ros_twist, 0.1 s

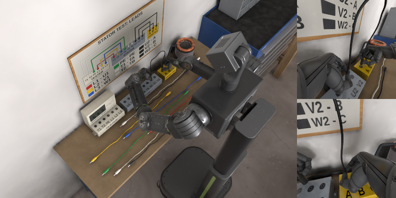R 551 -175 924, 34 64 -69, 88 -47 0, 3, tips 15 27 91, 15 47 91, 5 38 53, -8 36 47, -18 35 42. L 548 -75 940, -37 -62 -69, -86 50 0, 3, tips 14 -28 91, 15 -48 91, 5 -38 53, -9 -37 47, -18 -35 43. Base. Camera -180 704 2383, 37 -38 -85, -72 -70 1

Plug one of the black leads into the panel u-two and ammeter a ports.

right_twist: {linear: {x: -0.001, y: 0.001, z: -0.004}, angular: {x: 0.00, y: 0.00, z: 0.00}}
right_gripper: {position: 0.000}
right_thumb: {thumb_x: 0.000, thumb_y: 0.000, thumb_z: 0.000}
right_index: {index_x: 0.000, index_y: 0.000, index_z: 0.000}
right_middle: {middle_x: 0.000, middle_y: 0.000, middle_z: 0.000}
right_ring: {ring_x: 0.000, ring_y: 0.000, ring_z: 0.000}
right_little: {little_x: 0.000, little_y: 0.000, little_z: 0.000}
left_twist: {linear: {x: 0.000, y: 0.000, z: 0.000}, angular: {x: 0.00, y: 0.00, z: 0.00}}
left_gripper: {position: 0.000}
left_thumb: {thumb_x: 0.000, thumb_y: 0.000, thumb_z: 0.000}
left_index: {index_x: 0.000, index_y: 0.000, index_z: 0.000}
left_middle: {middle_x: 0.000, middle_y: 0.000, middle_z: 0.000}
left_ring: {ring_x: 0.000, ring_y: 0.000, ring_z: 0.000}
left_little: {little_x: 0.000, little_y: 0.000, little_z: 0.000}
cmd_vel: {linear: {x: 0.000, y: 0.000}, angular: {z: 0.00}}
